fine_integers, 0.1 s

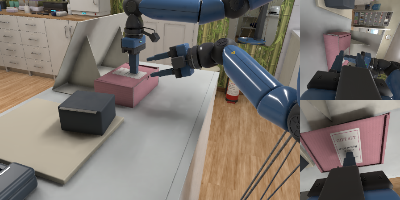R 615 116 89, 0 0 -100, 30 -95 0, 0. L 489 155 140, 88 34 -33, 35 0 94, 40. Base. Camera 19 720 381, 58 -68 -44, -75 -66 3
61474,11633,8905,-31018,-4710,-31,0,48940,15498,14036,13367,16999,13216,4000,0,0,0

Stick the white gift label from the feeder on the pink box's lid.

61554,11685,8191,-31025,-4718,10,0,49035,15525,13973,13370,17010,13211,4000,3,6,2
